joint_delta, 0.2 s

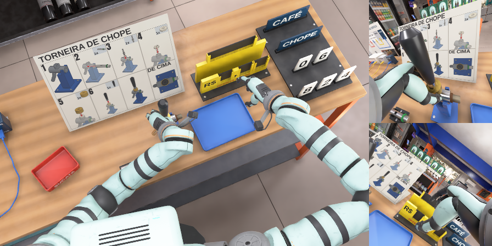R joints 53 89 -55 111 90 -25 29, 527 -288 1079, 26 32 -91, 88 32 36, 40, tips 13 3 104, 13 76 105, 6 36 63. L joints 47 -11 -38 90 39 -153 174, 488 -51 998, 41 -23 -88, -48 -88 0, 38, tips 11 -14 105, 18 -64 106, 3 -64 105. Torso joints 303. Base. Camera 18 -85 2197, 35 -2 -94, -5 -100 0

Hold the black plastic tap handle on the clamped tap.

Rt500500500i500500500m500500500 L500500500499501499499503t501502500i500498500m500500500 B500500500
